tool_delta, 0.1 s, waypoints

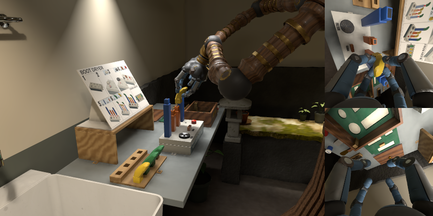R 175 287 1619, -45 84 31, -88 -48 2, 70, tips 0 -45 178, 45 0 179, 0 45 179, -45 0 179. L 95 284 1267, -51 84 17, -80 -40 -45, 31, tips 0 26 179, 25 0 178, 0 -25 178, -27 1 178. Base. Camera 555, -1 28 96, 100 3 0

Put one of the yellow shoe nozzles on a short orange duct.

R501500500500500500499t500500500i500500500m500500500r500500500 L483493509498495499486t500485492i480504489m499521489r520498489 B501500500
